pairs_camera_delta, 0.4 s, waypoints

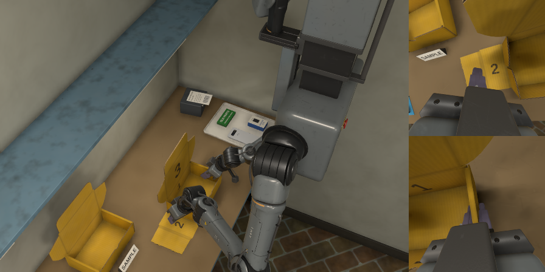R 5 169 1974, -52 39 76, 41 -67 62, 13. L -125 324 1730, -43 53 73, 72 -29 63, 0. Base. Camera 1603, 2 -67 -74

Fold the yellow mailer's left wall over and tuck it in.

R: position x=+0 y=+5 z=+5 rotation rx=+0.5 ry=-1.2 rz=+1.2 grip=-9 | L: position x=-31 y=+68 z=-7 rotation rx=+0.3 ry=+0.1 rz=-20.8 | base forward=+0 left=+0 turn_left=+0.0
